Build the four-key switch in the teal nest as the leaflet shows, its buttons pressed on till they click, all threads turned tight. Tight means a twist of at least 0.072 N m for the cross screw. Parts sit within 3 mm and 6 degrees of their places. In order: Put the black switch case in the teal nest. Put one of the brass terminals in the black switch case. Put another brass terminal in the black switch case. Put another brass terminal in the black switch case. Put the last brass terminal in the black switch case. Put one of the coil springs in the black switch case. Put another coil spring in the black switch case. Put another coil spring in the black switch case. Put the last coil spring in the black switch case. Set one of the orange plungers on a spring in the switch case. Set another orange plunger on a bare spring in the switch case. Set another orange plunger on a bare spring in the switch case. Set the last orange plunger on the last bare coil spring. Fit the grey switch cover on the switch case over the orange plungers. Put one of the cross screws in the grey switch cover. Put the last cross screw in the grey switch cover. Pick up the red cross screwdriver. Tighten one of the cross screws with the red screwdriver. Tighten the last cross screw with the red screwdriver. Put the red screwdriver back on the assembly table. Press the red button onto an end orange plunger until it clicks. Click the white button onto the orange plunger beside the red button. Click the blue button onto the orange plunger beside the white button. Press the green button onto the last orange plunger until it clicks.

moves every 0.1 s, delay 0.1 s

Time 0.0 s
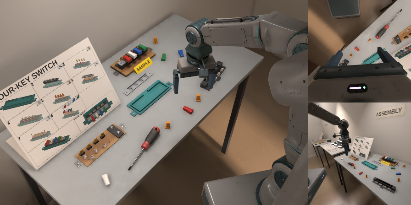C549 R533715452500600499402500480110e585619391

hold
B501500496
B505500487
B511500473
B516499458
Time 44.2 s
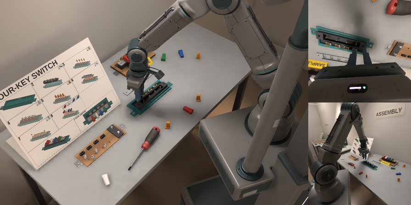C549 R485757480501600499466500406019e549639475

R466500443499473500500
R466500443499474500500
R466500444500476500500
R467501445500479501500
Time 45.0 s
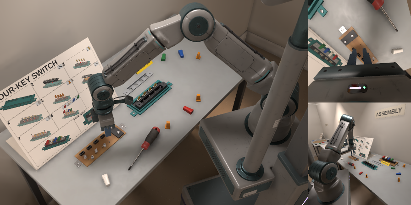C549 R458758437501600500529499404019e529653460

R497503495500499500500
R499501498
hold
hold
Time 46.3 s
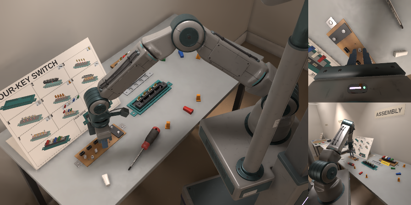C549 R455768434501600499532498405019e524660458

hold
hold
R500500500500500500489
hold
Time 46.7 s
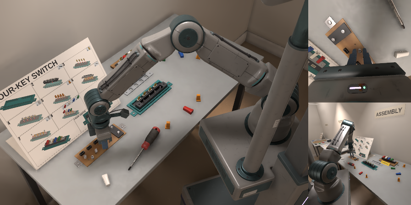C549 R455769434501600499532498405019e523661458

hold
hold
hold
R501500500500500500497
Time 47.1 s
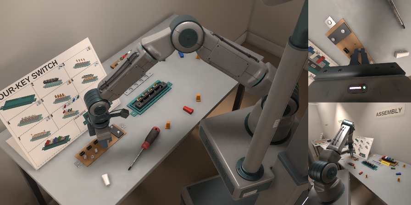C549 R455769434501600499532498405009e523661458

R501500500500500500505
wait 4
R500493501
R502487503
R510483515500502501500
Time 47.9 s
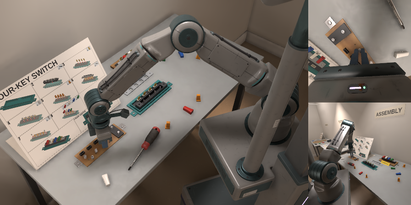C549 R456768434501600499532498405009e523660458

R520484529500504500500
R529487544500506500500
R535490551500507500500
R537493554500509500500
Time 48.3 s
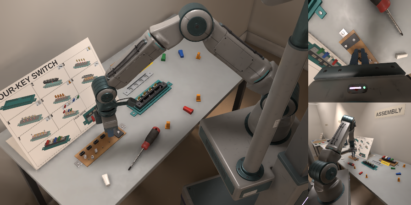C549 R463762444500600499527499404009e531652464

R537494555500510499500e531481527
R537494555500509499500
R537494554500508499500
R534495548500507500500
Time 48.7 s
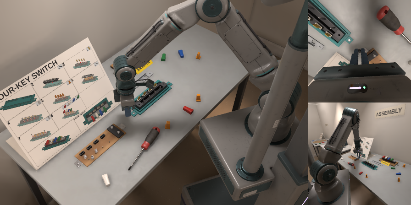C549 R478760466500600499514499401009e544644474

R528498541500506500500
R519502528
R511504516
R504503506
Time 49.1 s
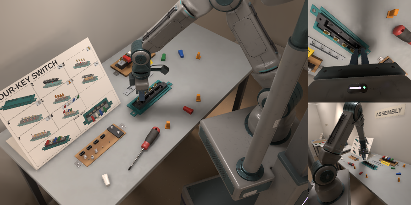C549 R490759482500600498506498400009e553639480

R501501503
hold
hold
hold
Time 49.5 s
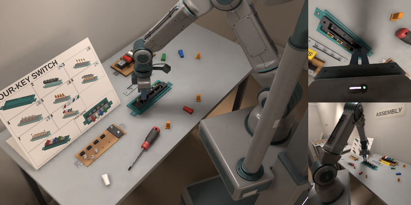C549 R491760484500600499507499400009e554640481

R500501500
R500502500
R501504500
R501505500
R500506500
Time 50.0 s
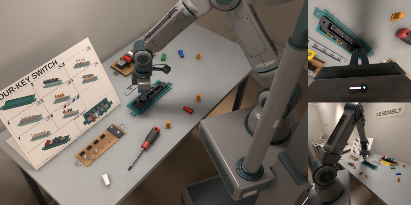C549 R491761484500600499507499400009e553640481

R500506500
R500506500
R501506500
R500506500
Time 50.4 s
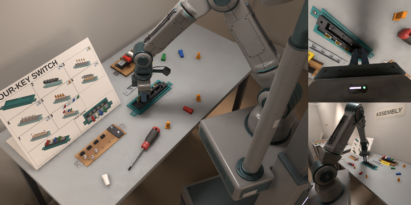C549 R491763484500600499507499400009e552641482

R500505500
hold
hold
hold
R500500500500501500510
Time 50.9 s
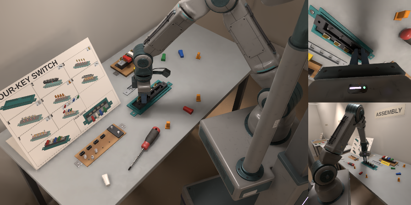C549 R491765484500600499506499400009e551642482

R500500500500501500507
hold
hold
R500498500
R500493499
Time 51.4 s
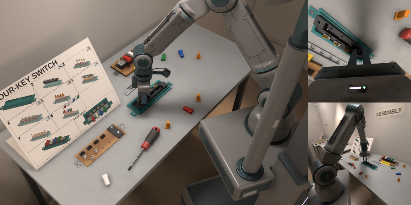C549 R491765484500600499506499400016e551642482

R496488494500502500500
R487486482500506500500
R477489469500512500504
R469493457500519500500
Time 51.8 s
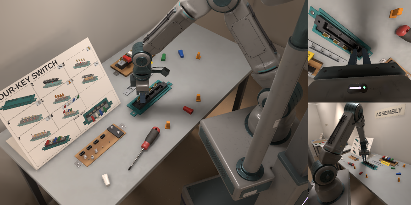C549 R489761481500600499502499400016e551641480

R465496451500526499500
R463497449500530500500
R463497449501532500500
R464498449500532500500
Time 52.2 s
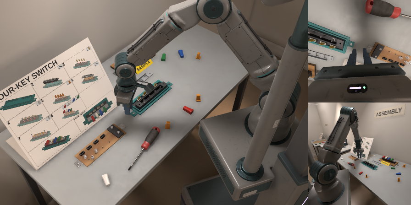C549 R475759463501600499469499405020e541643468

R463498449500532500500
R463499450500530500500
R465498452500526500500
R470499457500520500500
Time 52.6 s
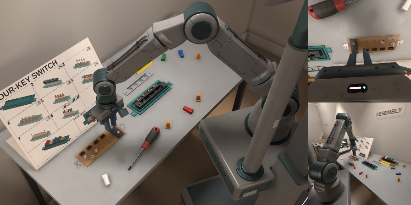C549 R459758443501600499431500428020e531650453

R476501467500514501500
R485504479500508501500
R492504490
R497503497
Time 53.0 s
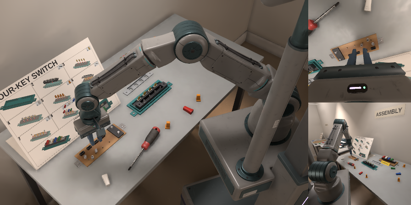C549 R449758429501600499417501444020e524657443

R499501499
hold
R501500500500500500500
R500499500
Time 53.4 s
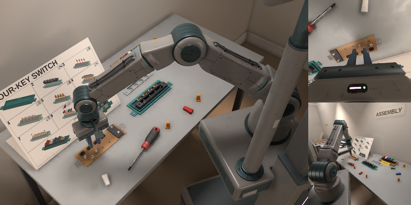C549 R448759428501600499417500445020e523658442

hold
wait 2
R500508500
R500516500
R501521500
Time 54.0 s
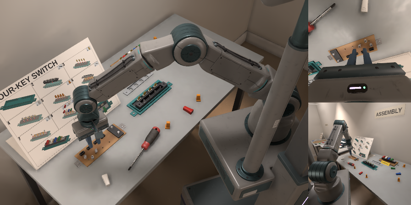C549 R448760428501600499417500445020e523659442

R500520500
R500514500
R500509500
R500504500
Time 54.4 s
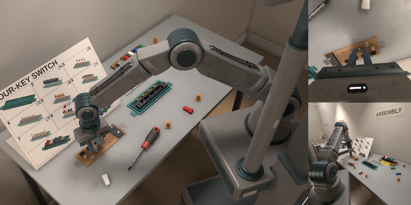C549 R448768428501600499416501445020e521663442

R501502500
hold
hold
R500500501500500500488
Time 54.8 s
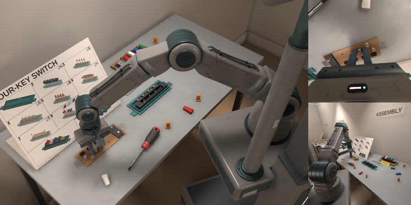C549 R448769428501600499417500445020e520663442

hold
R500500500
hold
hold
